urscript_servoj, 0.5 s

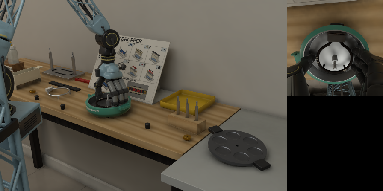R joints 9 29 -25 123 18 36 76, 505 -261 46, -7 2 -100, -54 -84 2, 122, tips 0 -73 176, 30 60 178, 0 72 178, -30 65 178. Torso joints 489. Camera -886 -757 636, 91 22 -36, 22 -97 -3
servoj([0.1536, 0.5025, -0.4352, 2.1383, 0.3121, 0.6360, 1.3299])
rq_move(51)
set_thumb([0.000, -0.073, 0.176])
set_index([0.030, 0.060, 0.178])
set_middle([0.000, 0.072, 0.178])
set_ring([-0.030, 0.065, 0.178])
set_torso([0.489])

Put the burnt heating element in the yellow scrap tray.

servoj([0.1584, 0.4994, -0.4329, 2.1366, 0.3148, 0.6423, 1.3247])
rq_move(78)
set_thumb([0.000, -0.059, 0.176])
set_index([0.030, 0.050, 0.178])
set_middle([0.000, 0.062, 0.178])
set_ring([-0.030, 0.055, 0.178])
